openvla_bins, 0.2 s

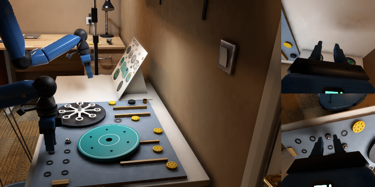R -324 184 965, -5 92 40, -18 -40 90, 34. L -286 -108 1515, 16 89 42, -18 -39 90, 40. Base. Camera 1388, 4 -92 -39

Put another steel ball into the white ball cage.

127 135 131 127 128 127 93 128 128 128 128 128 128 109 128 128 128
